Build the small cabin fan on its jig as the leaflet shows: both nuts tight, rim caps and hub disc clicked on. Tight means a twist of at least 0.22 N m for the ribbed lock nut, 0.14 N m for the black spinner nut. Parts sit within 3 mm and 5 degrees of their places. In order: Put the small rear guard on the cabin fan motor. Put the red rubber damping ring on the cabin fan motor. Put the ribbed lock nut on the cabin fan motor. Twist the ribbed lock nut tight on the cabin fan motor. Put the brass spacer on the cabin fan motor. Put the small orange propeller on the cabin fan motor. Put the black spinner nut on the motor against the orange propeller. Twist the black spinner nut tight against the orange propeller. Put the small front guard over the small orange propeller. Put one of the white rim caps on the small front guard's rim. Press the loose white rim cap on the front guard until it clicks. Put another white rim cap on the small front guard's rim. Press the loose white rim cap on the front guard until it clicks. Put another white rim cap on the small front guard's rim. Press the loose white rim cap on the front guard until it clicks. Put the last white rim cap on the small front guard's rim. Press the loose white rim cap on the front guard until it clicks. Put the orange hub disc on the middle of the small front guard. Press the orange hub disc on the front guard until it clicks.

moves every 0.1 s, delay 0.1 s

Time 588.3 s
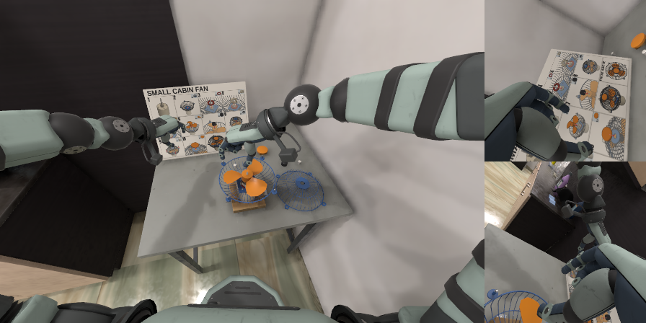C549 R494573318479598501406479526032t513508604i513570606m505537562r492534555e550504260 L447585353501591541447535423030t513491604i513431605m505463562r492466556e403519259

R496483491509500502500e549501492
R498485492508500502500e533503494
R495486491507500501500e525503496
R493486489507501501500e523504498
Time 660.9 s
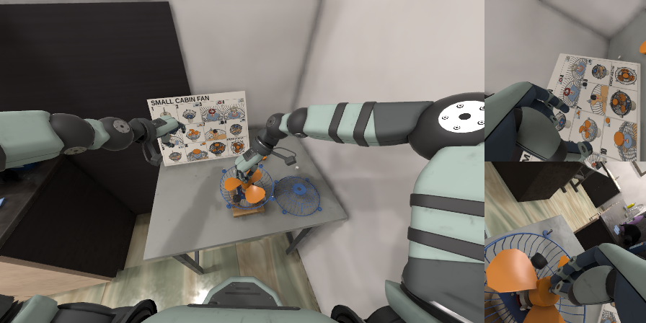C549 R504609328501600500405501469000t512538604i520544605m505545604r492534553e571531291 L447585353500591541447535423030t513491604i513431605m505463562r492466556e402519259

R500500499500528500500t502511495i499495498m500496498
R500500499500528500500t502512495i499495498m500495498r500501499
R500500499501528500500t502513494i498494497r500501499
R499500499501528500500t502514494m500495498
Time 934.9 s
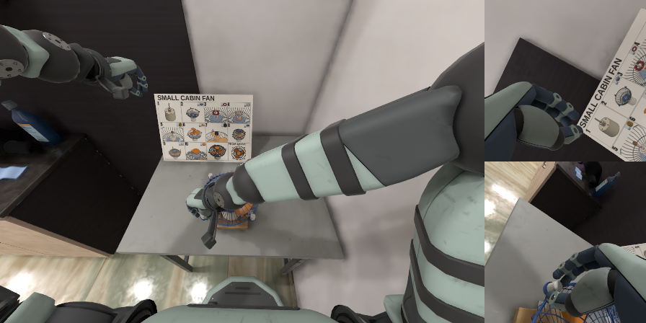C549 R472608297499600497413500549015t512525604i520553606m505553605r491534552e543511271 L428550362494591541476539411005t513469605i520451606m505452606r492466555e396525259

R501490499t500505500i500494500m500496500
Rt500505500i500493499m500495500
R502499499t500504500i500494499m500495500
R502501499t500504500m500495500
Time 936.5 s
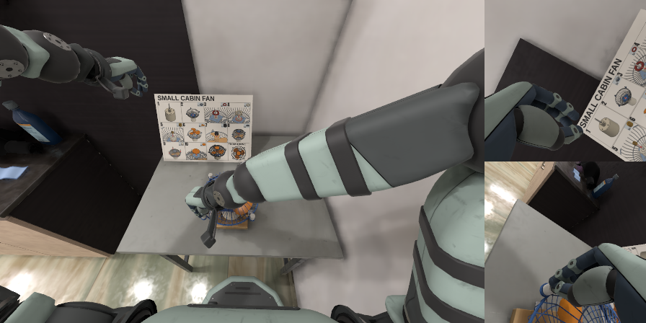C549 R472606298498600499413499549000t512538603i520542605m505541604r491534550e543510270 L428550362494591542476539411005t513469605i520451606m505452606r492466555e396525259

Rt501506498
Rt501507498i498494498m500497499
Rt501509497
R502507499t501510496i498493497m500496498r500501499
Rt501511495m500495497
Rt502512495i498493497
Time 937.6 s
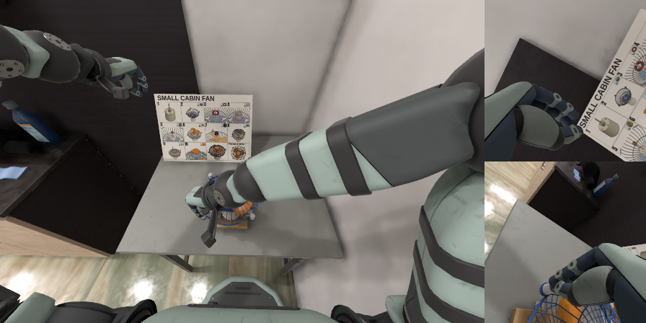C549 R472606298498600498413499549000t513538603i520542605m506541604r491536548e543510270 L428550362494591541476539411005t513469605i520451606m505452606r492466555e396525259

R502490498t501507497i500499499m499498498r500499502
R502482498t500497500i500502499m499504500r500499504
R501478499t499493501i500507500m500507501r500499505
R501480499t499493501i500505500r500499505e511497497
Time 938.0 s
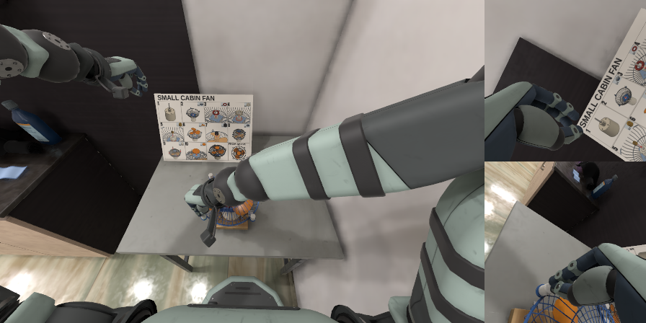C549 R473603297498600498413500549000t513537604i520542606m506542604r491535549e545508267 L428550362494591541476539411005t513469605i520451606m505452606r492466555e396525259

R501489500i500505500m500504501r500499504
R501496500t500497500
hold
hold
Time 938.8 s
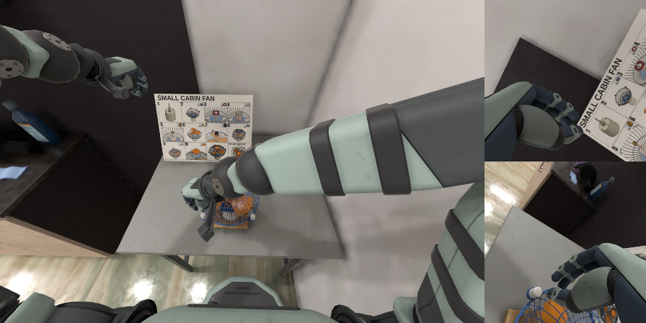C549 R473597299498600498413499550006t512530604i520548605m506548605r492534555e549508267 L428550362494591541476539411005t513469605i520451606m505452606r492466555e396525259

R510484551500512506500e503503506
R518479565501515507500e504504508
R529474577502518507500e505505509
R541471582503519507500e506506510
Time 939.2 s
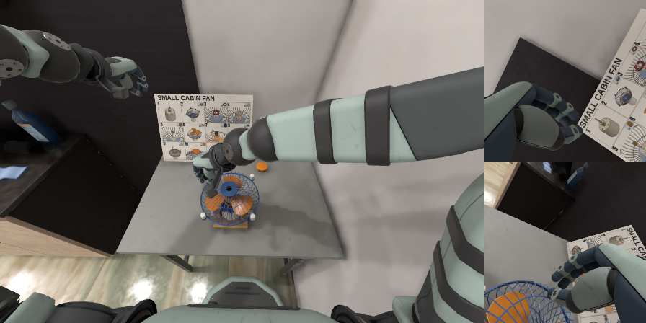C549 R478590323489599499425492566006t512530604i520548605m506548605r492534555e551509270 L428550362494591541476539411005t513469605i520451606m505452606r492466555e396525259

R553467583505518506500e507506510
R563464578507517504500e507505509
R569463568509516502500e507505508
R570464557509514500500e506505508
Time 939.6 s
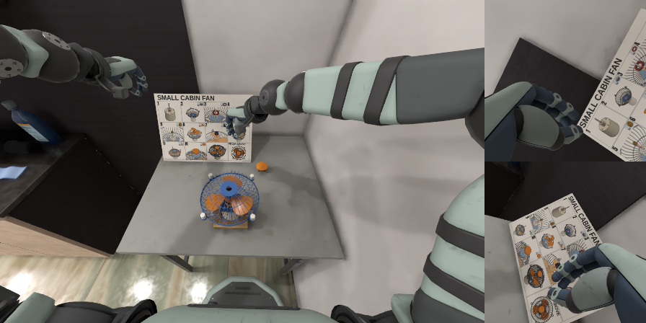C549 R497577354482598508443483581006t512530604i520548605m506548605r492534555e553511272 L428550362494591541476539411005t513469605i520451606m505452606r492466555e396525258

R565466544508512498500e505505507
R556470532507509497500e504504506
R543477521506507497500e504503505
R529485512504505498500e502502504
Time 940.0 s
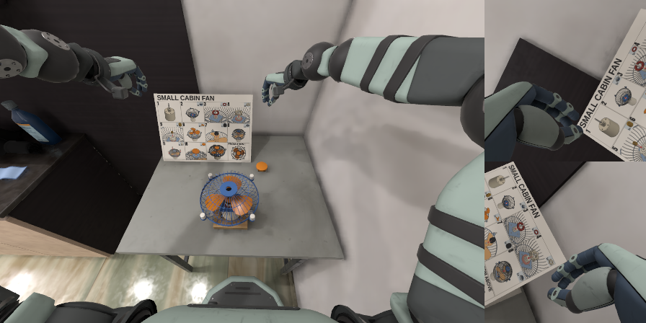C549 R524563375486597522458474587006t512530604i520548605m506548605r492534555e555512274 L428550362494591541476539411005t513469605i520451606m505452606r492466555e396525258

R515492505
hold
R501500499501500500500
hold
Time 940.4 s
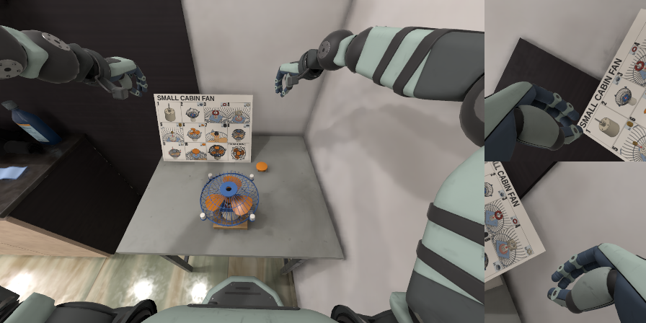C549 R532559379489596526461472588006t512530604i520548605m506548605r492534555e556513275 L428550362494591541476539411005t513469605i520451606m505452606r492466555e396525258

hold
L511508500500502500500t500503500i500497500m500497500
L523517502500505500500t500507500i500494500m500494500
L533526503501507500500t500510500i500491500m500491500
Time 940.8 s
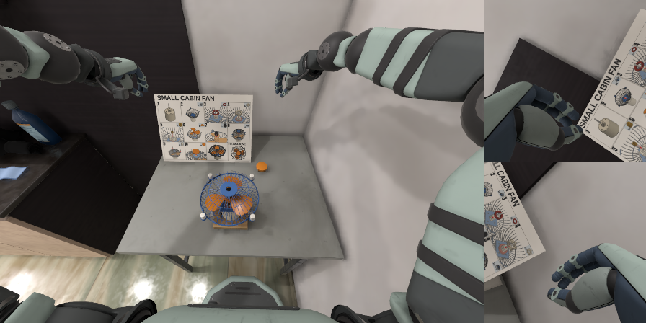C549 R532559379489596526461472588006t512530604i520548605m506548605r492534555e556512275 L429551362494591541475539411006t513470605i520451606m505451606r492466555e396525259

L539532504501509500500t500511500i500489500m500489500
L542535504501510500500t500512500i500489500m500488500
L543535505501510500500t500512500i500488500m500488500
L543535504500510499500t500512500i500489500m500489500
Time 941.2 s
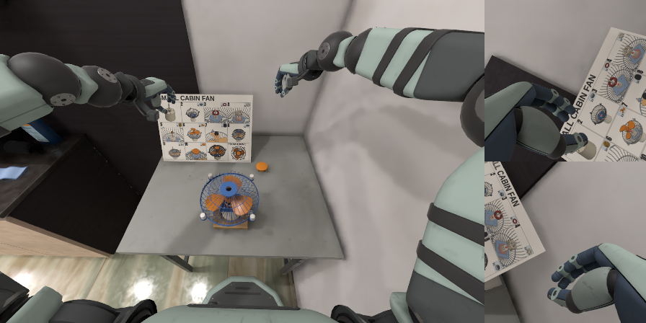C549 R532559379489596526461472588006t512530604i520548605m506548605r492534555e556512275 L444564364499590543464540415030t513482605i520439606m505439606r492466555e398527265

L543536504500510499500t500512500i500488500m500489500
L542536503500509500500t500512500i500489500m500489500
L542536502499509500500i500492500m500491500e517511530
L543536501494509500500e523510531
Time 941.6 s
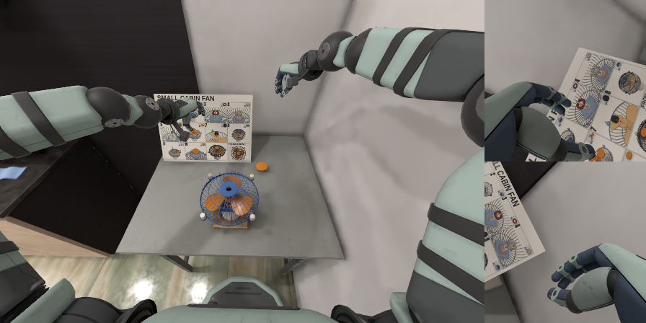C549 R532559379489596526461471588006t512530604i520548605m506548605r492534555e556512275 L462580367505590542453540421058t513496605i520425606m505425606r492466555e403529276

L542536501490508501500e531508531
L542536501488507502500e536508531
L541537500487506503500e537511530
L541537499487507503500
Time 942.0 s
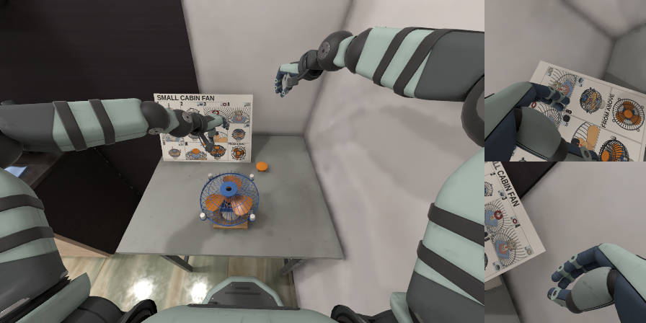C549 R532559379489596526461472588006t512530604i520548605m506548605r492534555e556512275 L480595367508595530444529423068t513501605i520421606m505420606r492466555e415533288

L542537499487507502500
L541537499487507502500
L541537499488506502500
L539536500489505502500
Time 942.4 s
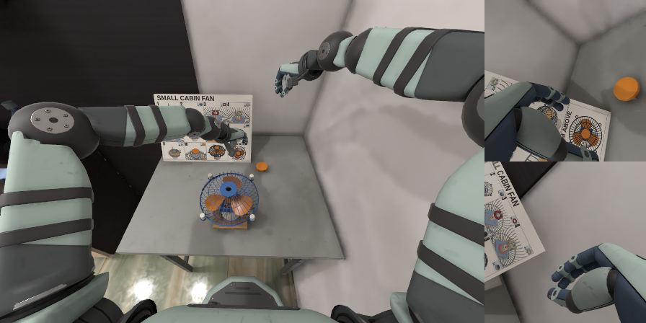C549 R532559379489596526461471588006t512530604i520548605m506548605r492534555e556512274 L497612367505599510435511425068t513501605i520421606m505420606r492466555e432539299

L537535501491504501500
L533531501496503500500
L527526501
L520520501
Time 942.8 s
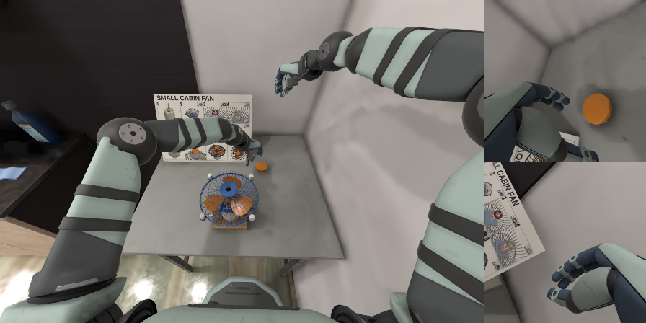C549 R532559379489596526461471588006t512530604i520548605m506548605r492534555e556512274 L513627367504600496430500428068t513501605i520421606m505420606r492466555e448551305

L514514501
L507507501500500500500
L502502500
hold
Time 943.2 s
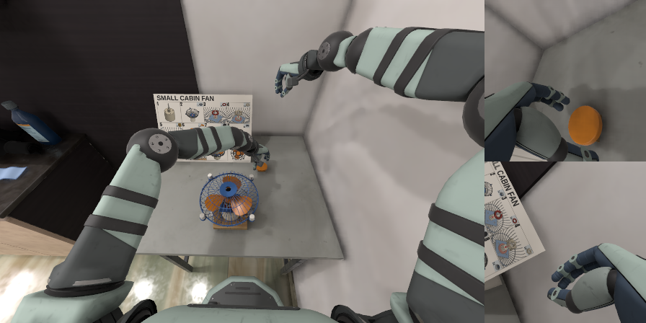C549 R532559379489596526461471588006t512530604i520548605m506548605r492534555e556512274 L519633369504600496430500428068t513501605i520421606m505420606r492466555e455557307

hold
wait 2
L498499499
L497500499
hold
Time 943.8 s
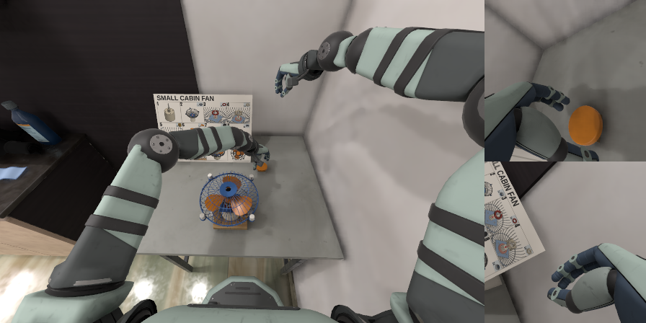C549 R532559379489596526461471588006t512530604i520548605m506548605r492534555e556512274 L519634369504600496430500428068t513501605i520421606m505420606r492466555e455557307

hold
L499499499
hold
L501501499
L504506500
L506510499
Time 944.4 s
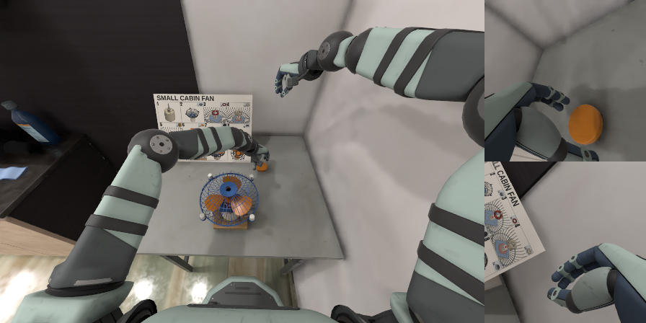C549 R532559379489596526461471588006t512530604i520548605m506548605r492534555e556512274 L520635369504600496430500428068t513501605i520421606m505420606r492466555e456558307

R499499499 L504512499
L501510499
hold
hold
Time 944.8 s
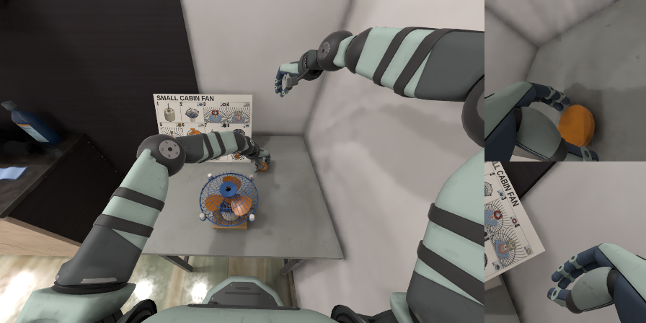C549 R532559379489596526461471588006t512530604i520548605m506548605r492534555e556512274 L521639369503600496430500428068t513501605i520421606m505420606r492466555e457561307

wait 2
Lt500497500i500503500m500504500
Lt500496500
Li500503500m500504500
Lt500497500i500503500m500505500
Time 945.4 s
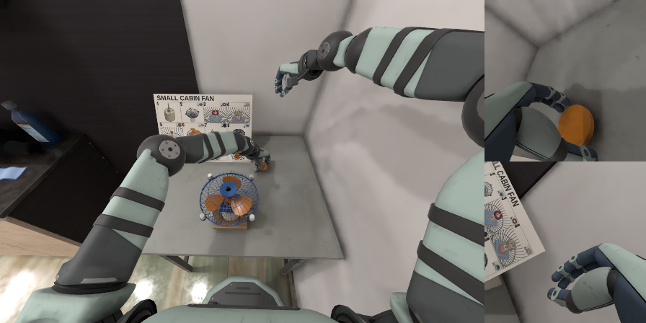C549 R532559379489596526461471588006t512530604i520548605m506548605r492534555e556512274 L521639369504600496430500428061t513498605i520424606m505424606r492466555e457561307

Lt500497500i500503500m500505500
Lt500497500i500503500m500505500
Lt500497500i500503500m500505500
Lt500497500i500503500m500505500
Lt500497500i500503500m500505500
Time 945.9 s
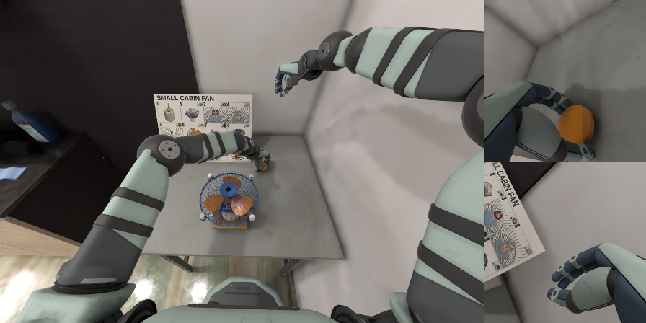C549 R532559379489596526461471588006t512530604i520548605m506548605r492534555e556512274 L521639369504600496430500428053t513494605i520427606m505429606r492466555e457561307

Lt500497500i500504500m500505500
Lt500496500m500501500
Lt500501500i500504500
Li500505500
hold
Lt500495500i500502500m500504499
Lt500487499i499505499m500507498r500500498
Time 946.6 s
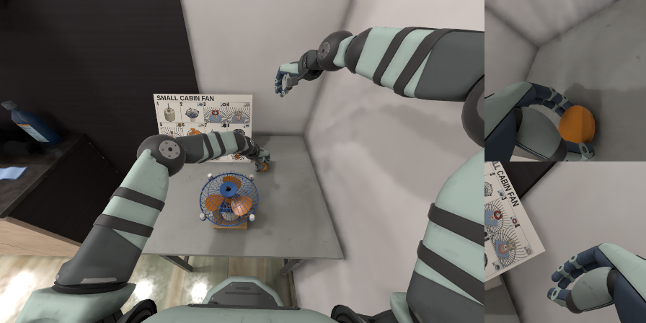C549 R532559379489596526461471588006t512530604i520548605m506548605r492534555e556512274 L521639369504600496430500428048t513493605i520433606m505432606r492466555e457561307

Lt501481498i499508499m500509498
Lt501483498r500500498
Lt501482497i499510498m500511497r500500498
Lr500500498
Lm500511498r500500498
Lr500500498
hold
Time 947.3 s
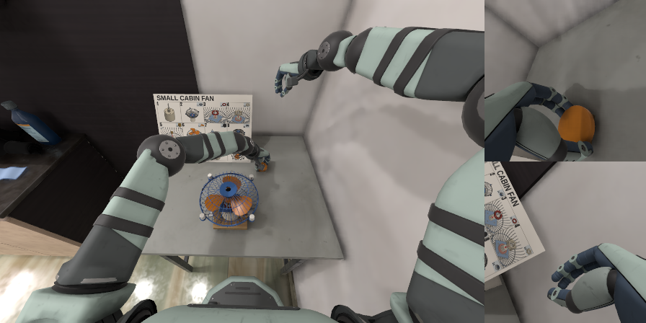C549 R532559379489596526461471588006t512530604i520548605m506548605r492534555e556512274 L521639369504600496430500428044t513491604i520434605m505434605r492466551e457561307

L499491498i499509499r500500498
L498480497
L495466491504500498500
L491456483508499496500r500499498e470468494
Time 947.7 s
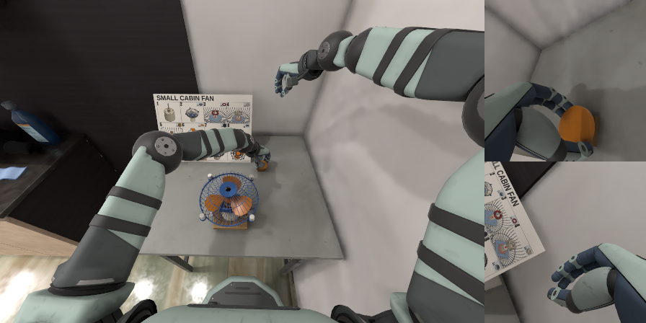C549 R532559379489596526461471588006t512530604i520548605m506548605r492534555e556512274 L521634368504600497430500428044t513491604i520434605m505434606r492466549e457558307

L487451475511499495500e460464489
L485450470513500494500
L483451468514500493500
L483452466514500493500r500499499
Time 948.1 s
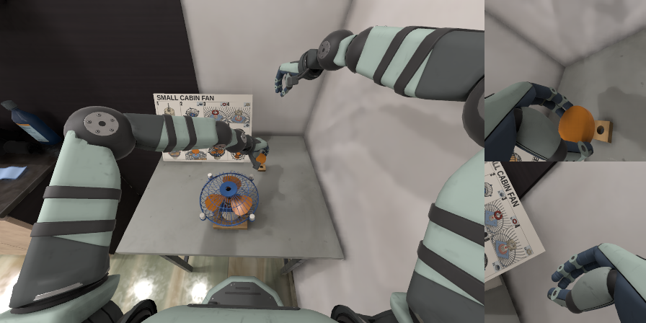C549 R532559379489596526461471588006t512530604i520548605m506548605r492534555e556512274 L515610357513598517432522430044t513491604i520434605m505434606r492465547e437538300

L481456463511500495500
L478461460506500498500
L475469458496500502500
L472477457486501506500
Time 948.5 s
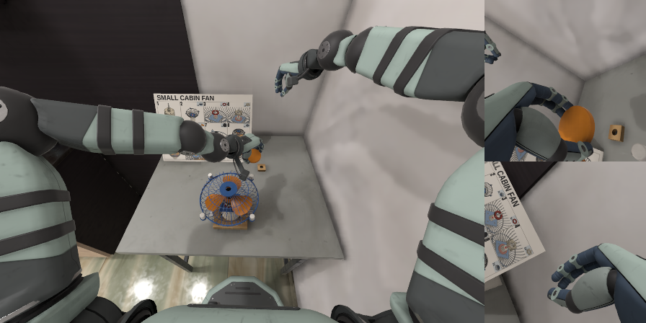C549 R532559379489596526461471588006t512530604i520548605m506548605r492534555e556512275 L508595343517594528433532433044t513491604i520434605m505434606r492464547e426529291

L471484457481501509500e478484473
L471489458480501509500
L473496462484500507500
L477502466489500505500
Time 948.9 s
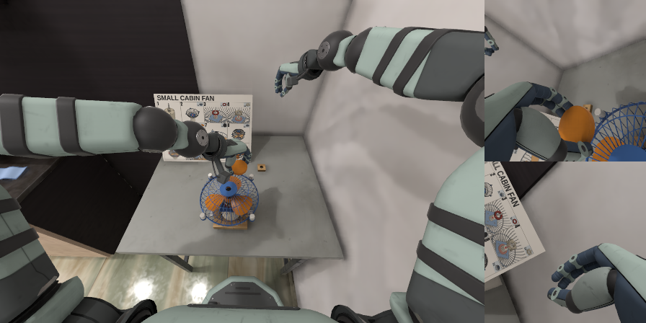C549 R532559379489596526461471588006t512530604i520548605m506548605r492534555e556512275 L495590325507600504430508429044t513491604i520434605m505434606r492464547e416522279

L484507473494500503500
L489509480
L494507489
hold
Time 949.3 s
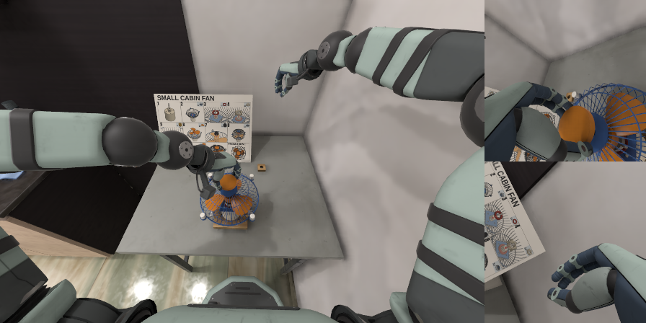C549 R532559379489596526461471588006t512530604i520548605m506548605r492534555e556513275 L489593315504600497430501428044t513491604i520434605m505434606r492464547e410521273

hold
hold
hold
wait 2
L501500499
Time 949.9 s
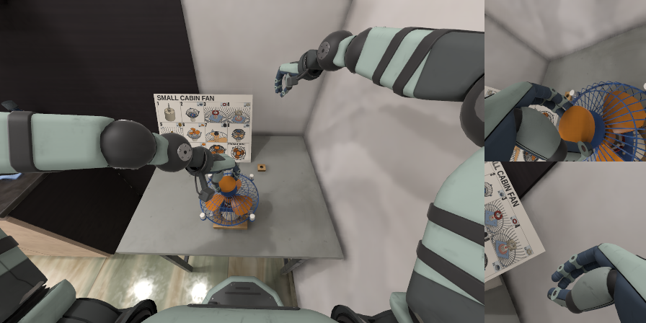C549 R532559379489596526461471588006t512530604i520548605m506548605r492534555e556512275 L488593314504600497430500428044t513491604i520434605m505434606r492464547e409521273

hold
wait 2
L501500498
L501502498
L501504499
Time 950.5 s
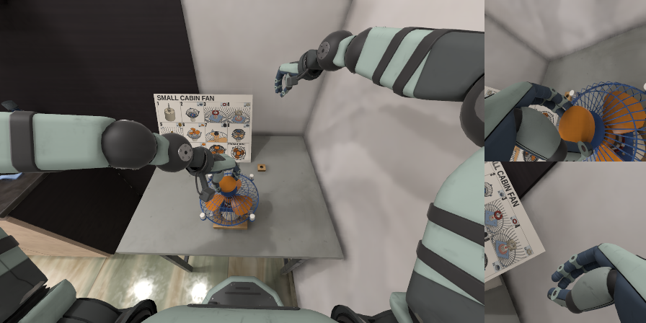C549 R532559379489596526461471588006t512530604i520548605m506548605r492534555e556512275 L489593314504600497430500428044t513491604i520434605m505434606r492464547e410521273

L501505499
L501505499
L500504499
L500504499
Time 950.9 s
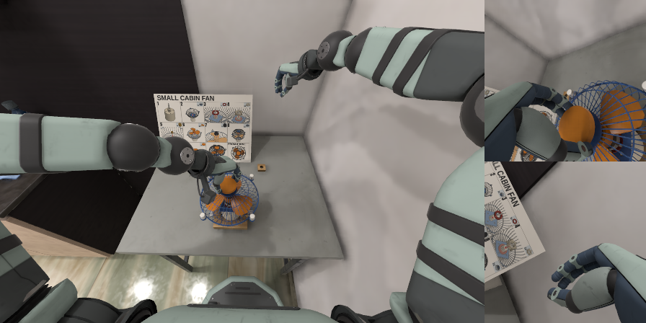C549 R532559379489596526461471588006t512530604i520548605m506548605r492534555e556512275 L489595314504600497430500428044t513491604i520434605m505434606r492464547e410522274

L500504498
L500504498
L500504499
L500504499
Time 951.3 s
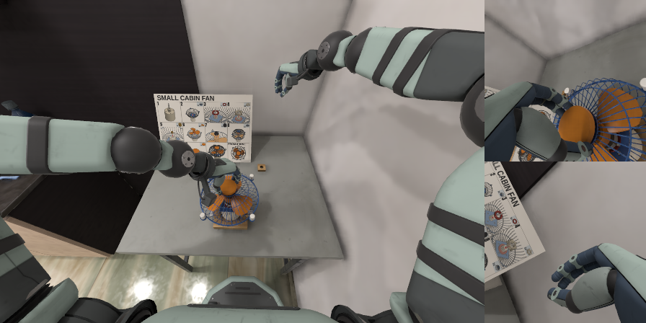C549 R532559379489596526461471588006t512530604i520548605m506548605r492534555e556512275 L489597314504600497430500428044t513491604i520434605m505434606r492464547e410522275

hold
hold
hold
R500499498 Lt501484498i499508499m500509497
Lt500493500i500504500m500504499
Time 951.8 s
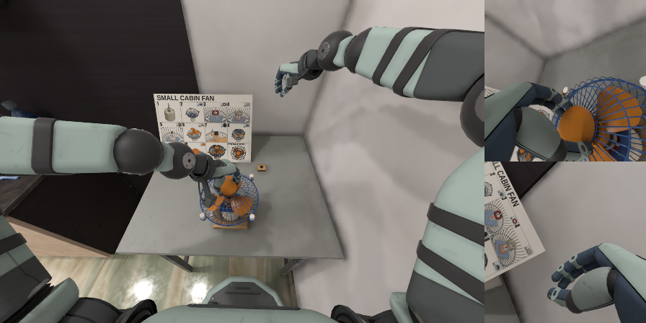C549 R532559379489596526461471588006t512530604i520548605m506548605r492534555e556512275 L489598314504600497430500428044t513491604i520434605m505434606r492464547e410523275

Lt500501500i500499500m500500501
Lm500499500
Lt500501500
Lt500501500i500499500m500499500
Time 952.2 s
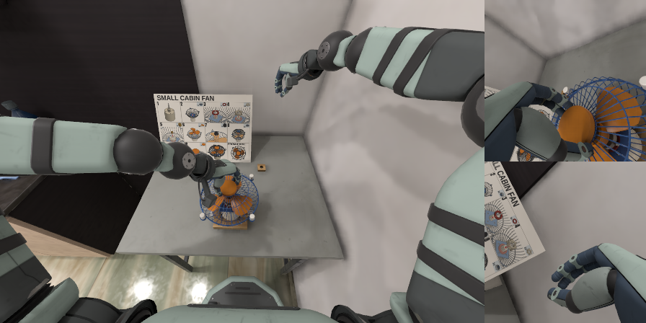C549 R532559379489596526461471588006t512530604i520548605m506548605r492534555e556512275 L489598314504600497430500428047t513492604i520432605m505433606r492464547e410523275

Lt500502500i500499500m500499500
Lt500503500i500497500m500497500
Lt500502500m500497500
Lt500501500m500497500
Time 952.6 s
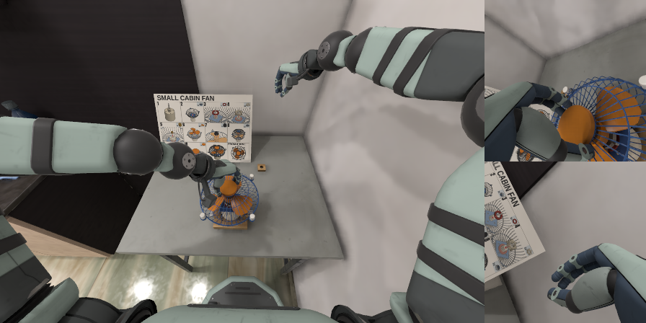C549 R532559379489596526461471588006t512530604i520548605m506548605r492534555e556512275 L489598314504600497430500428051t513494604i520430605m505430606r492464547e410523275

hold
L501497499
L501493499t500499500i500501500m500501500r500502504
L501490499t500495500i500504500m500505500r500502509
L500490499t500492500i500508500m500508500
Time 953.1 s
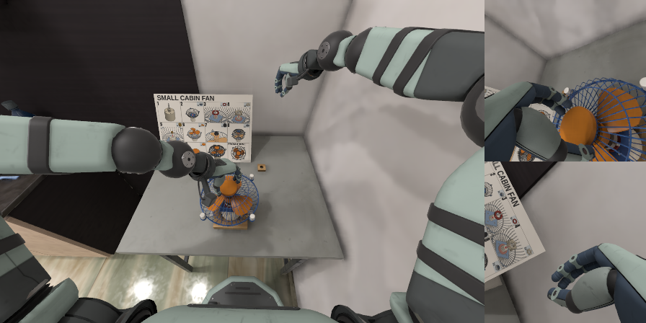C549 R532559379489596526461471588006t512530604i520548605m506548605r492534555e556512275 L489597314504600497430500428052t512494604i520430605m505429606r492465549e410522275

Lt500489500i500510500m500510500
Lt500489500i500505500m500506500
Lt500496500i500505500m500506500
L500500498t500497500
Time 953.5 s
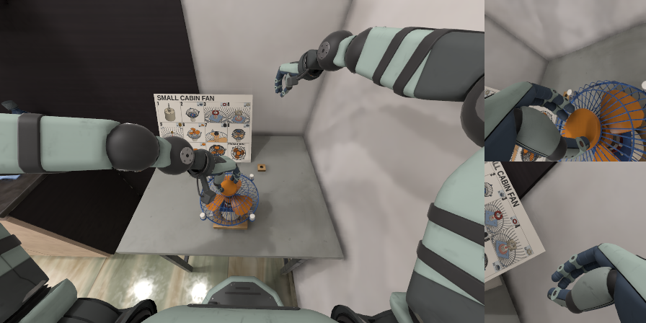C549 R532559379489596526461471588006t512530604i520548605m506548605r492534555e556512275 L489595314504600497430500428032t513483605i520438605m505438606r492466555e410522274

Lm500502500
Lt500493499i499504499m500503499r500500499
L500500498t500499500i500501500m500500499r500501500
Lt500499500
Lm500499500
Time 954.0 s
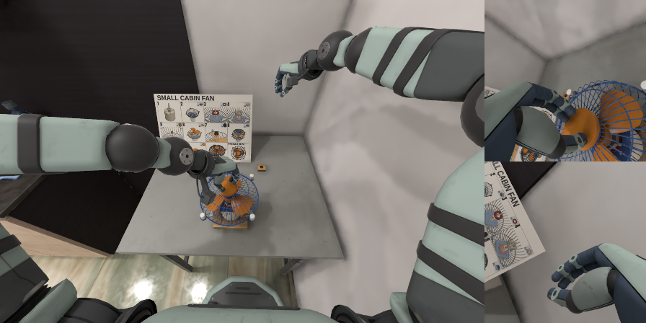C549 R532559379489596526461471588006t512530604i520548605m506548605r492534555e556512275 L489595314504600497430500428024t513479604i520442605m505442605r492466555e410522274

Li500499500
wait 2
L501501499
L501503499r500499500
L500505499
L500506498
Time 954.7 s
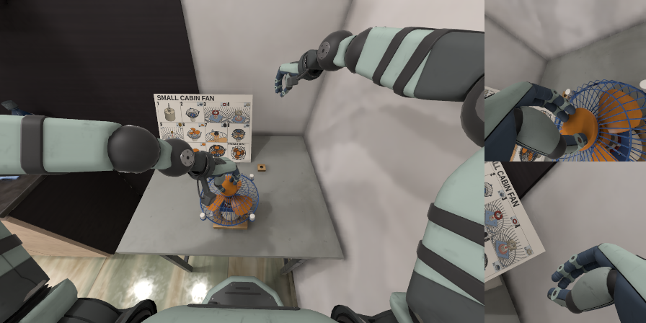C549 R532559379489596526461471588006t512530604i520548605m506548605r492534555e556512275 L489596314504600497430500428026t512480604i520441605m505441605r492466555e410522274

L499508498m500500501
L499509498
hold
hold
